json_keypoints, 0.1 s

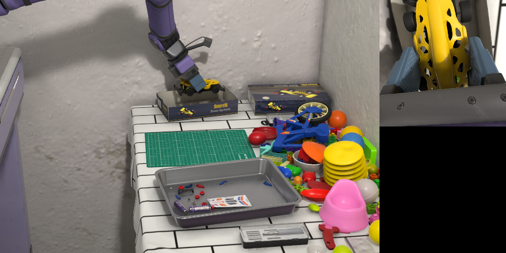R 879 278 98, 55 9 -83, 16 -99 0, 63. Camera 634 -1597 777, 11 91 -40, 99 -12 0
{"arm": {"points": [813.1, 267.5, 197.2, 872.6, 318.5, 97.4, 885.6, 236.9, 97.6]}}

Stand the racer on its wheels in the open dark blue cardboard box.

{"arm": {"points": [813.0, 266.4, 189.2, 872.5, 316.5, 89.3, 885.4, 237.2, 89.6]}}
